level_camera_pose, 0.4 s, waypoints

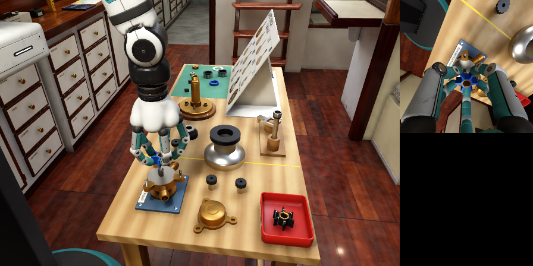R -98 415 533, 0 100 0, 86 0 -52, 35, tips 0 -26 146, 25 -9 147, 18 23 147, -12 17 146, -27 -9 146. Base. Camera 529, -1 56 83, 100 2 0
R476604383500600500586500448035t500500500i500500500m500500500r500500500l500500500 B500500500

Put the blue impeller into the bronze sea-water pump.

R475605382500600500584500446020t500505498i492502497m499495498r503498499l505499499
